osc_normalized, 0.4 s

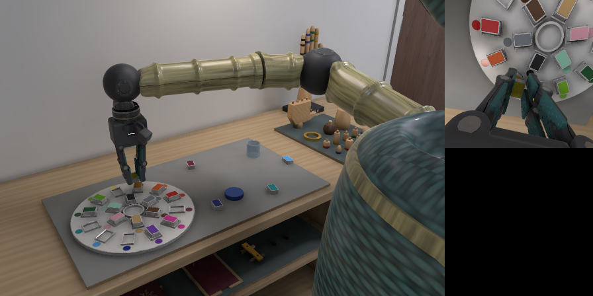R 715 209 74, -1 0 -100, 5 100 0, 20. Camera -166 452 578, 78 -44 -44, -49 -87 0

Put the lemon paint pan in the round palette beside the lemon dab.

[0.025, 0.230, -0.059, 0.000, -0.001, 0.197, 0.72]
